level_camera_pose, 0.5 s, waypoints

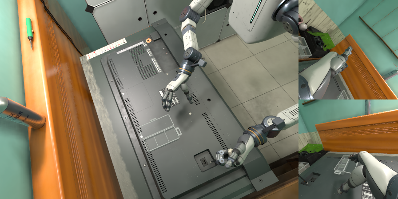R 26 738 301, 11 66 -75, -91 -23 -33, 96, tips 15 -12 123, 21 106 124, 4 106 125, -13 107 122, -28 104 102. L 111 614 88, -99 -2 16, 16 0 99, 0, tips 65 -95 80, 22 -47 73, 5 -47 73, -12 -45 73, -29 -47 74. Camera 917, -13 90 41, 99 15 0
R507685325511566425409477467096t500500500i500500500m500500500r500500500l500500500 L528654272401498516516500599000t500500500i500500500m500500500r500500500l500500500

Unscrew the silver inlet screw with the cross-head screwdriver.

R507685325511566426409477467096 L526654268402499482482503598000t498499500i500500497m500500496r500501496l500502498
